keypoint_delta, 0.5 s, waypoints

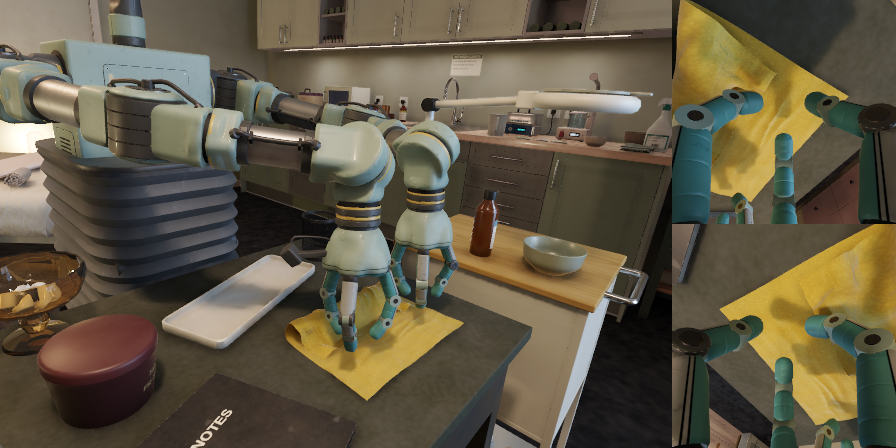R 43 314 477, 4 99 -13, 25 12 96, 42, tips 0 -29 147, 25 15 147, -26 15 147. L 162 314 605, 7 100 -2, 95 -7 31, 41, tips 0 29 146, 25 -14 147, -25 -15 146. Base. Camera 1114, 2 31 95, 100 -5 0

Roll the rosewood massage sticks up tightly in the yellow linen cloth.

R506504476589475483501500456t500501500i500500500m501500500 L529500484523486425525505524t500500499i500500500m500500500 B500500500
